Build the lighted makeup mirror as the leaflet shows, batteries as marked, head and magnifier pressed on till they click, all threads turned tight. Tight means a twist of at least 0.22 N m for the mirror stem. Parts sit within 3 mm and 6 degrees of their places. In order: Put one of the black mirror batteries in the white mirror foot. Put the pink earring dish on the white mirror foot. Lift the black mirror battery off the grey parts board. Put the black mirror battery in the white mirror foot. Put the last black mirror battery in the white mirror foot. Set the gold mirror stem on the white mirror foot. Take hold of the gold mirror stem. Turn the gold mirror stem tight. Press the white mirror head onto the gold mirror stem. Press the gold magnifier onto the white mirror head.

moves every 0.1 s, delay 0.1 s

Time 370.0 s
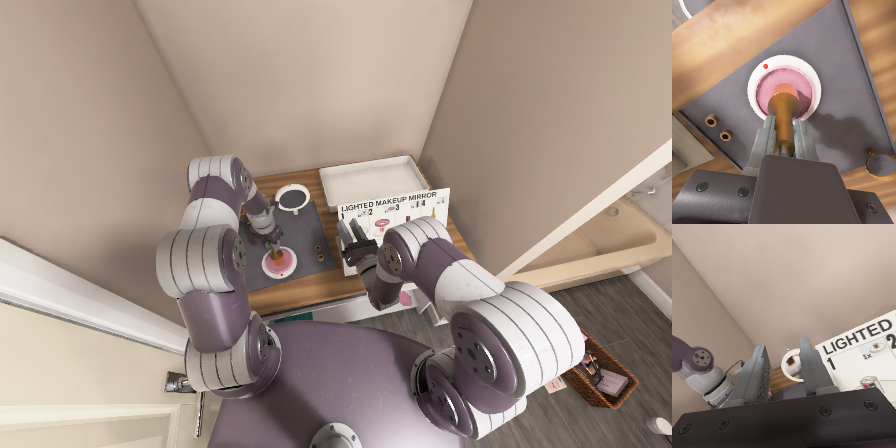C554 R508649359461491592584538539035e533586300 L442698365500600500411500546021e448580330

L500499499500554500500
L500499499500554500500
L500499499501554500500
L500499499501554501500
L500499499501554501500
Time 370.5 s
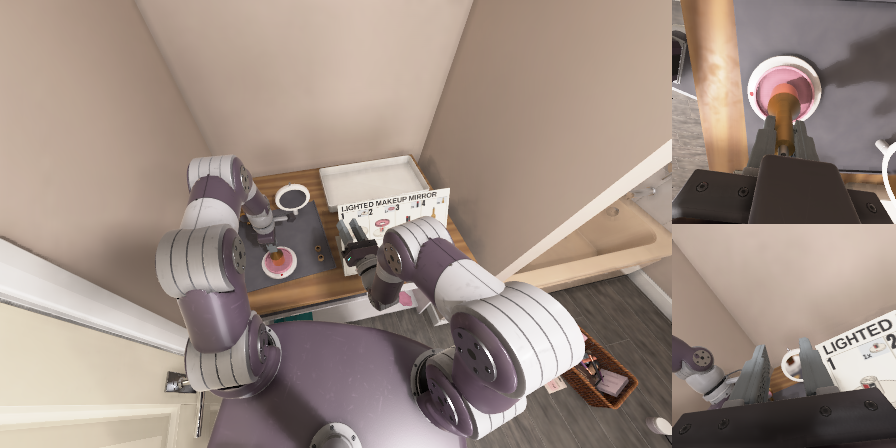C554 R508649359461491592584538539035e533586300 L442698365500600500484500599021e448580330

L500499499501554500500
L500499499501555501500
L500499500501554501500
L500499500501554500500
L500499500501554500500
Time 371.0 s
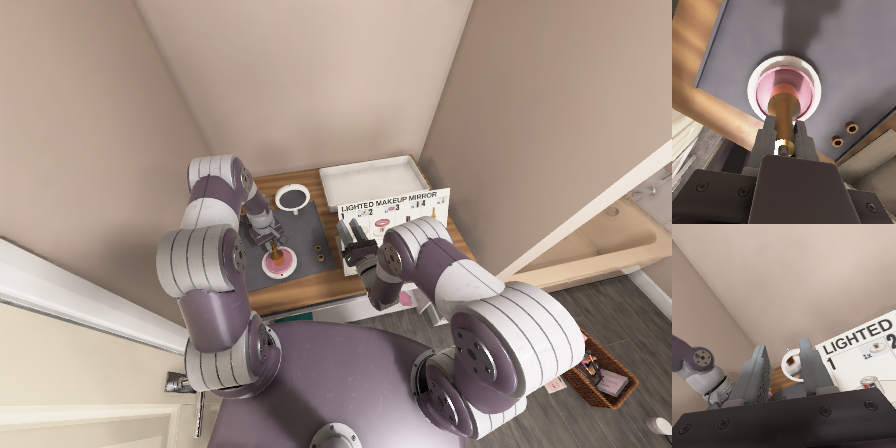C554 R508649359461491592584538539035e533586300 L442698364500600499583500556021e448580330

L500499500501554500500
L500499500501554500500
L500499500501554500500
L500499500501554500500
L500499500501554500500
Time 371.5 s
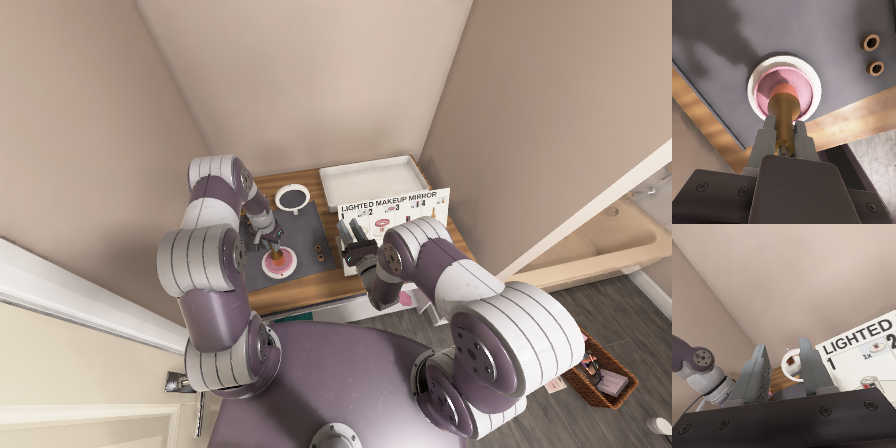C554 R508649359461491592584538539035e533586300 L442699365500600499590500456021e448580331

L500499500501554500500
L500499499501554500500
L500499499501554500500
L500499499501554500500
L500499499501554500500
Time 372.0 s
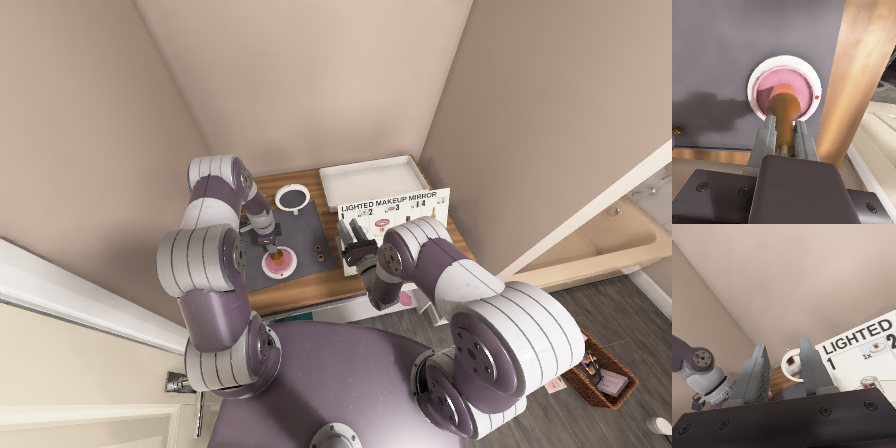C554 R508649359461491592584538539035e533586300 L442699364499600500507500400021e448580330

L500499499501554500500
L500499499501555500500
L500499499501554500500
L500499499501550500500
L500499499501531500500
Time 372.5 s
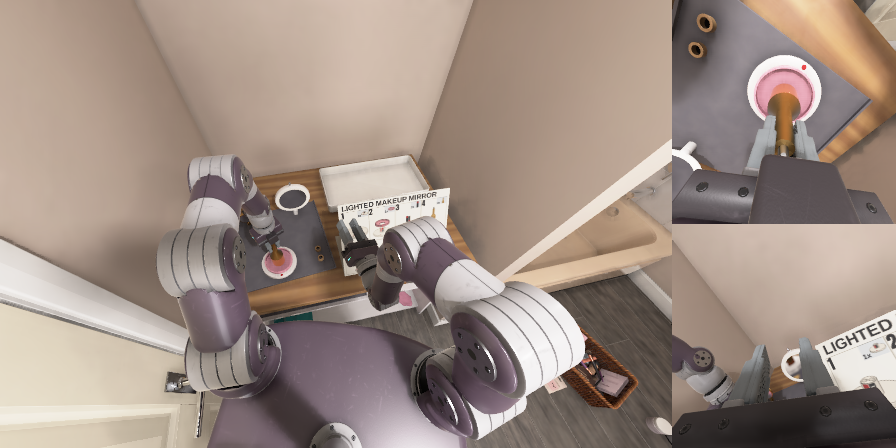C554 R508649359461491592584538539035e533586300 L442699364500600500418500443021e448580330

L500499499501510500513
hold
hold
L501499499500500500500
L501499499500496500500
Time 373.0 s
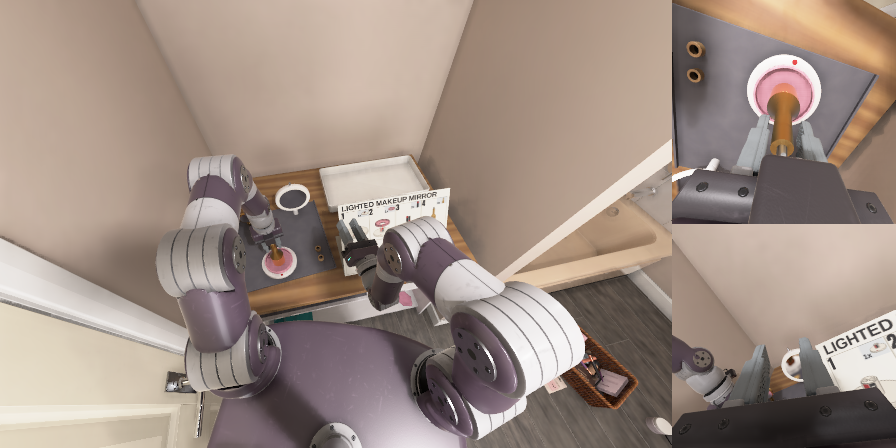C554 R508649359461491592584538539035e533586300 L442699365500600500409500459034e448580330

L501499499500478500500
L501499499500458500500
L501499499500449500500
L500499499500448500500
L500499499500448500500
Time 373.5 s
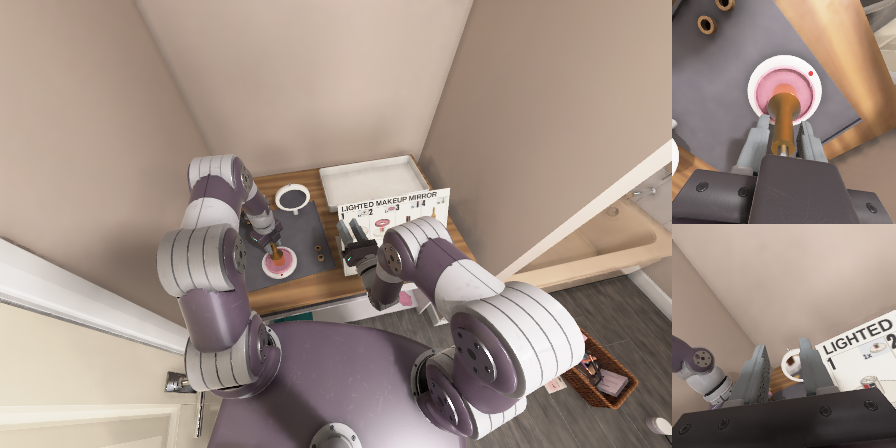C554 R508649359461491592584538539035e533586300 L442699365500600500451500413034e448580331

L501499499500448500500
L501499499500448500500
L501499499500448500500
L500499499500447500500
L500499499500447500500
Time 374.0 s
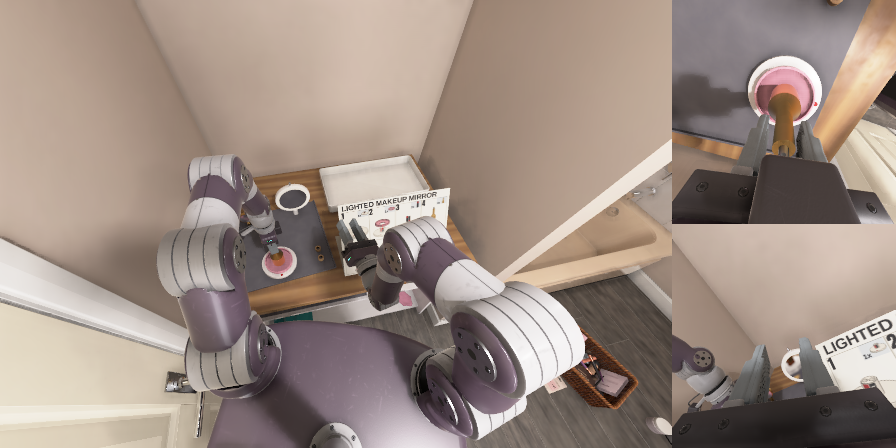C554 R508649359461491592584538539035e533586300 L442699365500600500538500408034e448580331

L501499499500448500500
L501499499501448499500
L501499499501448499500
L501499498500448500500
L501499498499448500500
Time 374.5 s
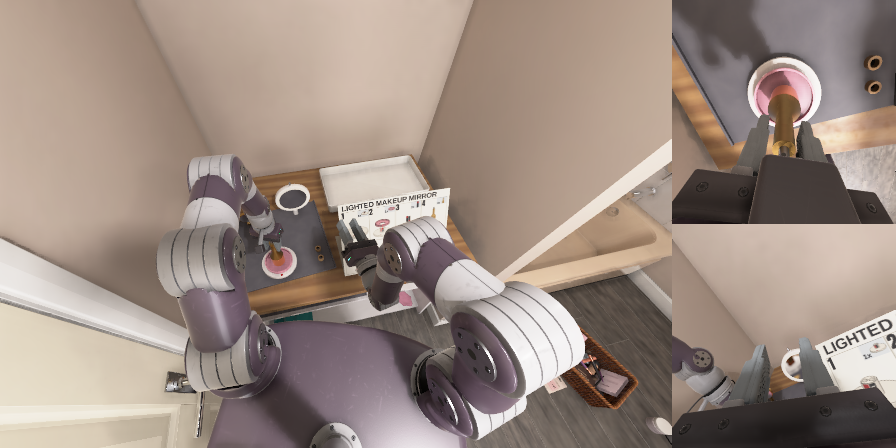C554 R508649359461491592584538539035e533586300 L442699365500600501599500484034e448580331

L500499499500448499500
L500499499500448500500
L501499499500448500500
L501499499500448500500
L501499499500448499500
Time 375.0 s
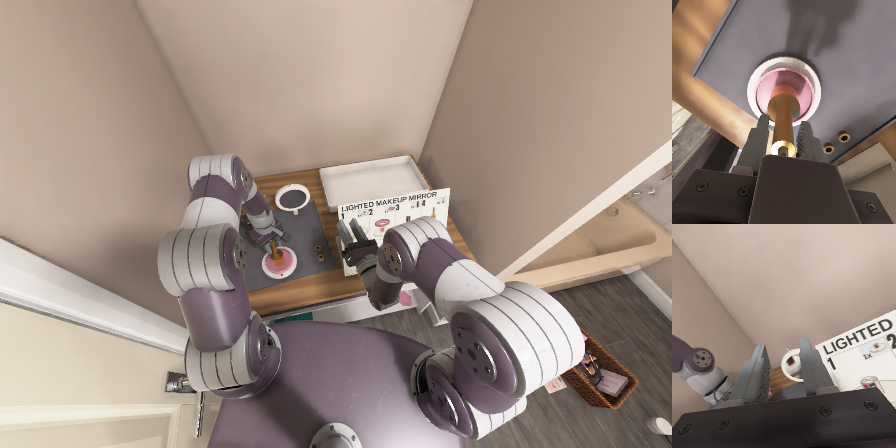C554 R508649359461491592584538539035e533586300 L442699365500600500559500581034e448580331

L501499499501448499500
L500499499500448500500
L500498499500448500500
L501499499500448500500
L501499499500448500500
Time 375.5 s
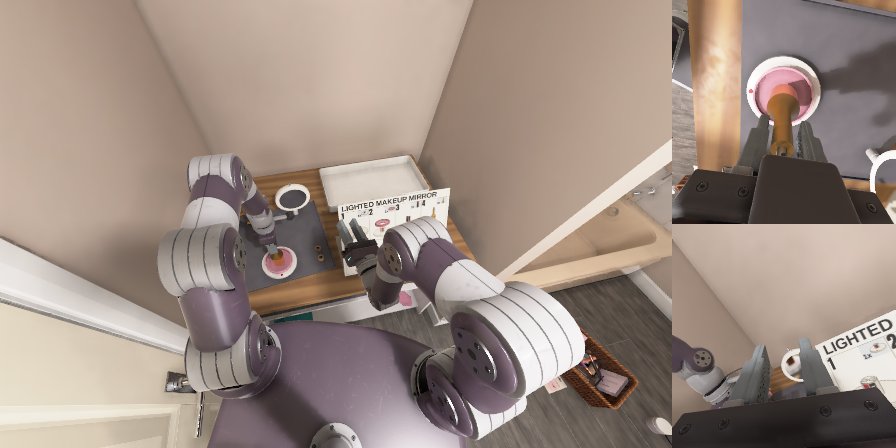C554 R508649359461491592584538539035e533586300 L442699365500600500463500593034e448580331

L501499499500451500500
L501499499500470500500
L500499499500490500500
hold
hold
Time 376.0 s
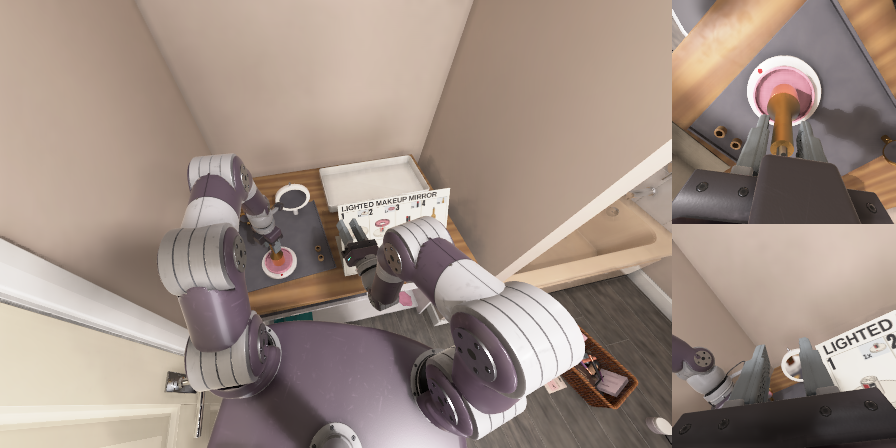C554 R508649359461491592584538539035e533586300 L442699365500600500418500558034e448580331

L501498499501501500466
hold
hold
L500499499500500500500
hold
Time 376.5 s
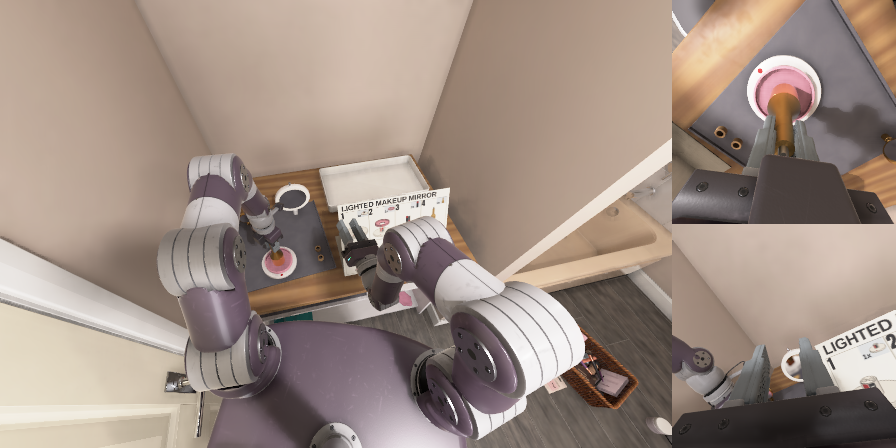C554 R508649359461491592584538539035e533586300 L442699365500600500419500558021e448580331

hold
L500500499500511500500
L500502499500532500500
L500504499500546500500
L500504499500551501500
L500504499500551501500
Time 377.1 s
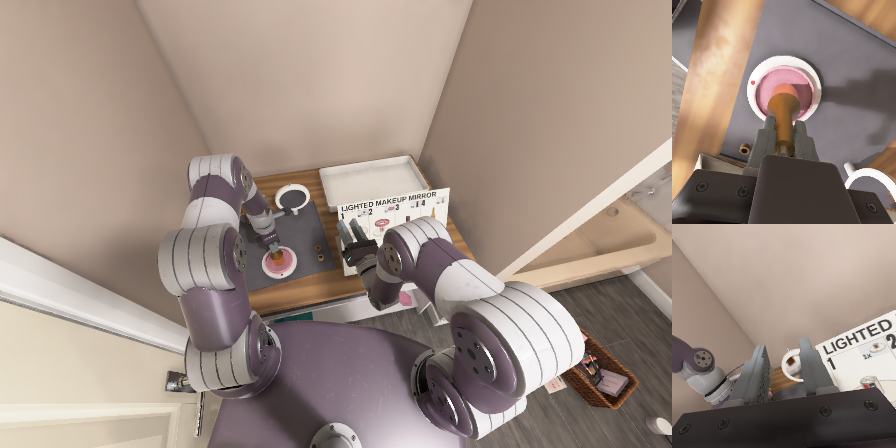C554 R508649359461491592584538539035e533586300 L442699365500600500449500586021e448580332

L500504499500551501500
L500504499500551501500
L500504499501551501500
L500504499501552501500
L500504499501552501500
